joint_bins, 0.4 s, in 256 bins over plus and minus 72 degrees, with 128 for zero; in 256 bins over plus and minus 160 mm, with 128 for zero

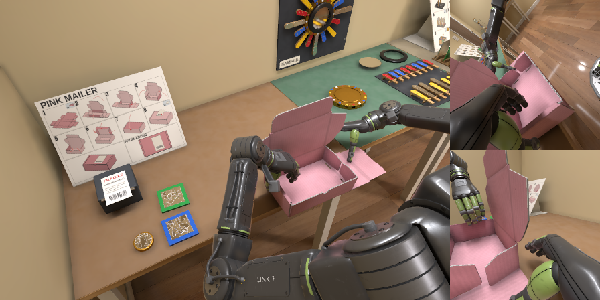R joints 43 41 -60 63 135 -54 -52, 506 -148 31, -27 66 -70, 74 61 29, 96, tips 18 -9 124, 21 105 125, 4 106 126, -13 105 122, -28 102 103. L joints 32 32 -33 104 71 -83 -53, 440 111 84, 15 -2 -99, 4 100 -1, 56, tips 15 -11 124, 21 -82 125, 4 -83 125, -12 -83 121, -28 -84 109. Torso joints 427. Base. Camera -31 450 786, 67 -25 -70, -42 -90 -8

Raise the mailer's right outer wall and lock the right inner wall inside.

138 166 108 177 104 155 189 255 129 133 130 128 128 128 128 128 128 128 128 128 128 129 128 138 115 119 123 121 120 151 150 128 128 128 128 128 128 128 128 128 128 128 128 128 128 128 128 128 128 128
